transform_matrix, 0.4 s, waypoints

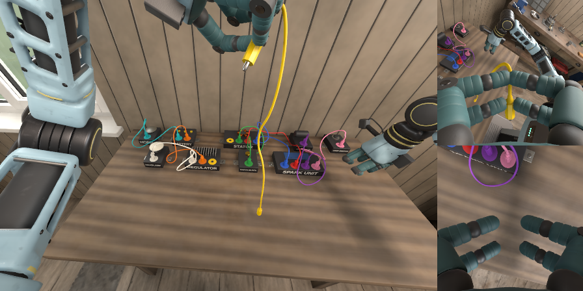R 484 -375 145, 16 6 -98, 34 -94 0, 22, tips 19 -19 109, 19 19 109, -19 19 109, -19 -20 109. L 355 -37 496, 11 -86 -49, -83 -35 43, 0, tips 19 4 107, 19 -6 107, -19 -11 106, -19 11 106. Base. Camera 136 8 528, 73 6 -68, 8 -100 0
right matrix: 0.926 0.342 0.161 0.484 0.336 -0.940 0.062 -0.375 0.173 -0.003 -0.985 0.145; gripper: 0.022; thumb: 0.019 -0.019 0.109; index: 0.019 0.019 0.109; middle: -0.019 0.019 0.109; ring: -0.019 -0.020 0.109
left matrix: 0.541 -0.835 0.105 0.355 -0.368 -0.347 -0.863 -0.037 0.756 0.428 -0.495 0.496; gripper: 0.000; thumb: 0.019 0.004 0.107; index: 0.019 -0.006 0.107; middle: -0.019 -0.011 0.106; ring: -0.019 0.011 0.106
base: 0.000 0.000 0.000

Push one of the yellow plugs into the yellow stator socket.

right matrix: 0.926 0.342 0.161 0.484 0.336 -0.940 0.064 -0.375 0.174 -0.005 -0.985 0.145; ring: -0.019 -0.019 0.110
left matrix: 0.541 -0.834 0.105 0.355 -0.369 -0.348 -0.862 -0.036 0.756 0.427 -0.497 0.496; thumb: 0.019 -0.010 0.093; index: 0.019 0.015 0.084; middle: -0.019 0.009 0.086; ring: -0.019 -0.009 0.086
base: 0.000 0.042 0.002
